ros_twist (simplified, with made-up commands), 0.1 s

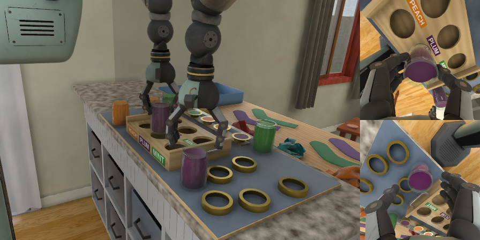R 348 -258 136, -1 -1 -100, -69 72 0, 91, tips 0 -55 145, 23 53 147, 0 53 147, -23 53 147. L 389 -8 140, 0 -3 -100, 79 -61 2, 61, tips 0 41 145, 23 -30 147, 0 -38 147, -23 -30 147. Camera -21 -736 399, 52 78 -34, 84 -54 4

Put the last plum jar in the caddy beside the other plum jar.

right_twist: {linear: {x: -0.004, y: 0.006, z: -0.130}, angular: {x: 0.11, y: -0.02, z: 0.00}}
right_gripper: {position: 0.086}
right_thumb: {thumb_x: 0.000, thumb_y: 0.041, thumb_z: 0.001}
right_index: {index_x: 0.000, index_y: -0.034, index_z: 0.000}
right_middle: {middle_x: 0.000, middle_y: -0.034, middle_z: 0.000}
right_ring: {ring_x: 0.000, ring_y: -0.034, ring_z: 0.000}
left_twist: {linear: {x: -0.001, y: -0.017, z: -0.049}, angular: {x: -0.10, y: -0.04, z: 0.00}}
left_gripper: {position: 0.046}
left_thumb: {thumb_x: 0.000, thumb_y: 0.000, thumb_z: 0.000}
left_index: {index_x: 0.000, index_y: 0.000, index_z: 0.000}
left_middle: {middle_x: 0.000, middle_y: 0.000, middle_z: 0.000}
left_ring: {ring_x: 0.000, ring_y: 0.000, ring_z: 0.000}
